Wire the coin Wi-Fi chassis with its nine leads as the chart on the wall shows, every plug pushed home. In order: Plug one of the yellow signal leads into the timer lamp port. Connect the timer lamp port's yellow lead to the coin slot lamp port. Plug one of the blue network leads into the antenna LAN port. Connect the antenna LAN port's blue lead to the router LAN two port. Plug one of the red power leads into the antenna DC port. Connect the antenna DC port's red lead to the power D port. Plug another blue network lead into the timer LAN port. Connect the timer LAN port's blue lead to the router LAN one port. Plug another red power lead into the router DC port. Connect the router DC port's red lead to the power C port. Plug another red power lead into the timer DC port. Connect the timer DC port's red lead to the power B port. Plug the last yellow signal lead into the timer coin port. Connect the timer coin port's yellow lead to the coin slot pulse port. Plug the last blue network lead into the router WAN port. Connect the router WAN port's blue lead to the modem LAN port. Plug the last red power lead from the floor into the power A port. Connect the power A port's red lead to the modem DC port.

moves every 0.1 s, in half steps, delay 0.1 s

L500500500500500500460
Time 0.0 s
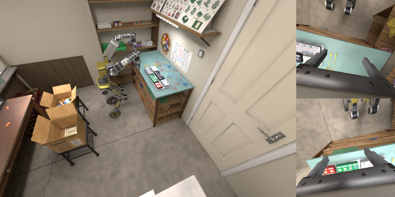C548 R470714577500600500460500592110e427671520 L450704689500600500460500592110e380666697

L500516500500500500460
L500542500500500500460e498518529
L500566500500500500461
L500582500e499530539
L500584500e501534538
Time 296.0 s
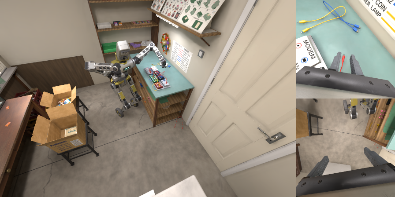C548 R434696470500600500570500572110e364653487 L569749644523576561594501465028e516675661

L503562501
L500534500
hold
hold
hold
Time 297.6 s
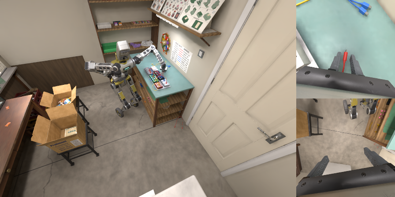C548 R434696470500600500570500572110e364653487 L570768645520585549593500463028e518685664

L500502500500500500472
hold
hold
hold
hold
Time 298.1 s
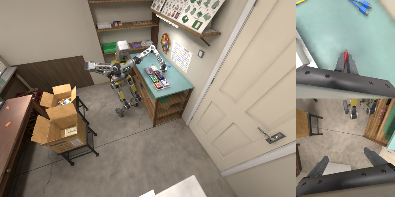C548 R434696470500600500570500572110e364653487 L570769645520585549593500463010e518685664

hold
L499470498
L496436500497502503500
L487414499489504506500
L480406499482504509500
L472398500476506511500
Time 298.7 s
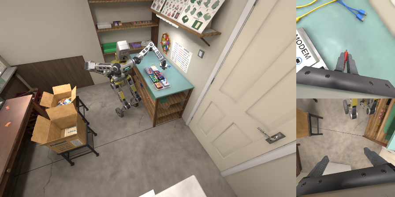C548 R434696470500600500570500572110e365653487 L568754644518588544592500461010e513675665

L461398499471510513500
L438412500462512518500
L416430499456514525500
L399452499453516528500
L389472501452518531500
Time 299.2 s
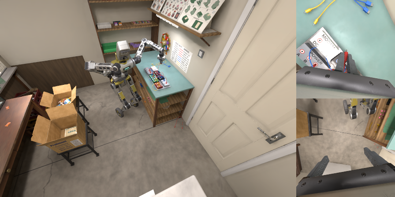C548 R434696470500600500570500572110e365653487 L552731644506599509587500451010e490665674

L385488500450518533500e420546544
L382498499451518535500e430560541
L385506500454518536500
L391516500456518538500
L406536501459518539500
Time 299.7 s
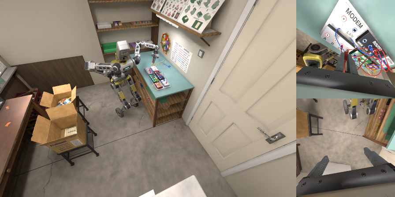C548 R434696470500600500570500572110e365653487 L520729644474590466578499438010e468677685

L423556501461516538500
L449572502469512531500e514526508
L473582502482510520500e527516505
L489574500493506509500
L498558501
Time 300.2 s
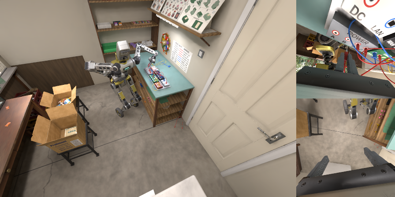C548 R434696470500600500570500572110e364653487 L505747644447567448570500429010e467686688

L499534503
L501512502500500500500
L500502500
hold
hold
hold
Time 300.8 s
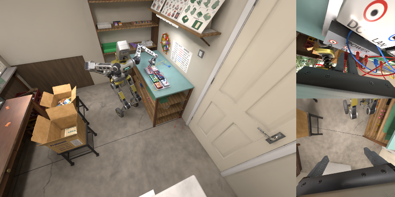C548 R434696470500600500570500572110e364653487 L505753644447567448570500429010e470688688

hold
L500504500
L500506500498500501500
L500506500
L498506501
L500510500
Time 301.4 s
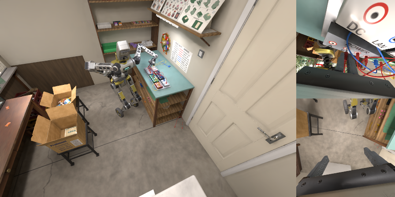C548 R434696470500600500570500572110e364653487 L505754644447566447570500429010e470689688

L500512500
L501514502
L501516502
L500520500
L500522500
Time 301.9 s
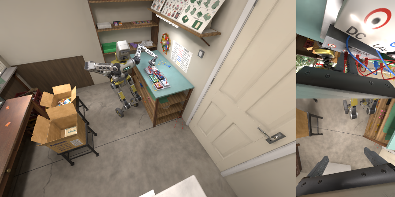C548 R433696470500600500570500572110e364653487 L505756644446565447570500429010e471690689

hold
hold
L501508502
L501504502
L501502502
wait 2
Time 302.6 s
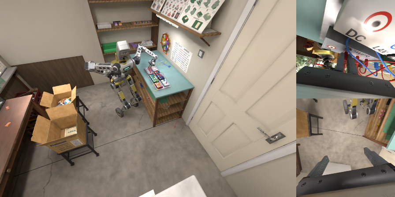C548 R434696470500600500570500572110e364653487 L505757644446566447570500429010e471690689

L501502502500500500516
hold
hold
hold
L502490499508500493500
L503470501519500482500
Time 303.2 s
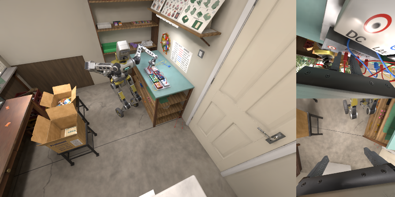C548 R434696470500600500570500572110e365653487 L505757645446565447570500429026e471690689

L504452505529498470500
L507440506537498463500e432464489
L507444506536498465510e437528502
L505460509527496475500e459590515
L506470511520492480500e483598513
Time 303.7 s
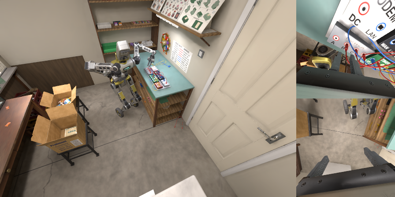C548 R433696470500600500570500572110e364653487 L506745646468589468571500429028e457686688

L505472509519492482500e496568506
L505472509521490482500e501542502
L509470518527478479500e499534503
L511470530530462478500e496526500
L513478540532452482500e500520500
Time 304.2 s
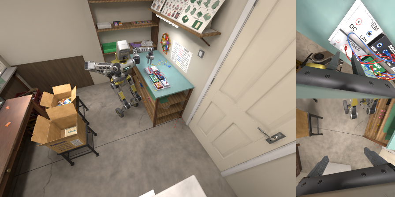C548 R434696470500600500570500571110e364653487 L508736649490599487579500439036e454704689

L516486548531448486500e503506501
L518492553530446489500e499486503
L517494558531444493500e498466501
L517496562533444496500e502448499
L517496562533446498500e509436497
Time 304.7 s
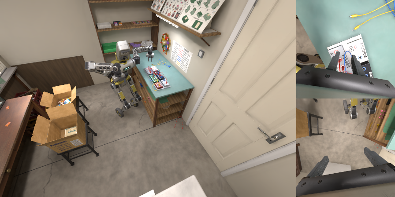C548 R434696470500600500570500572110e365653487 L512732663502599516599500485036e453703689

L515496565533446503500e514418493
L515498565532446505500e529408485
L515500565531446510500e544414481
L515502563530446512500e560422478
L514504561529446515500e571430474
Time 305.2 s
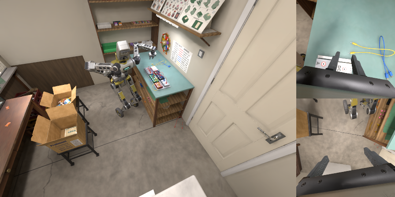C548 R434696470500600500570500572110e364653487 L517731681482589542593501537036e460681686

L513506559528448517500e585438464
L513512557525448521500e597450457
L511520552522446524500e610470457
L510538543520446525500e619500458
L509556535518448525500e620534462
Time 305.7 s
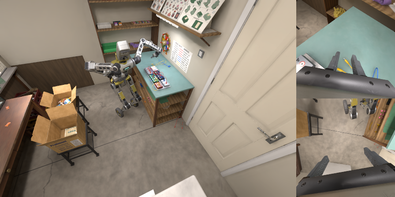C548 R434696470500600500570500572110e364653487 L520734697444570543562501579036e486666676

L505576526513456523500e604568476
L504590516509466518500e578590492
L501584508503482509500
L501566502501494502500
L500536500
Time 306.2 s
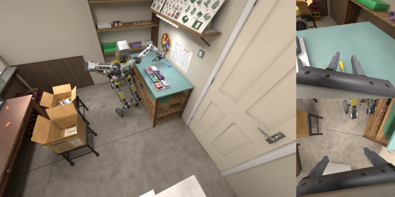C548 R434696470500600500570500572110e364653487 L522755703419553524529500596036e510684671

hold
hold
hold
hold
L501516497
